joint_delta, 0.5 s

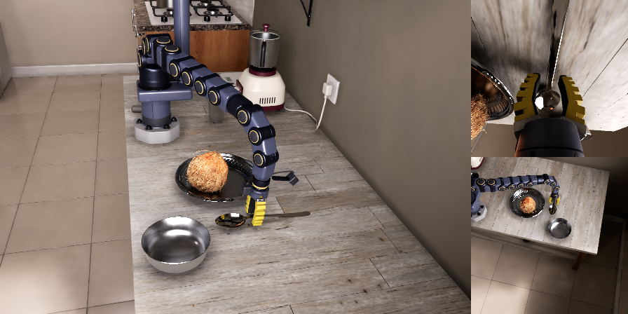R joints -9 32 -9 1 -8 28 -64, 541 205 27, 0 -10 -99, 100 5 -1, 31. Camera 1382 -82 730, -83 23 -51, 24 97 5

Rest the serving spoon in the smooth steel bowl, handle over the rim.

R500500500500500500500471
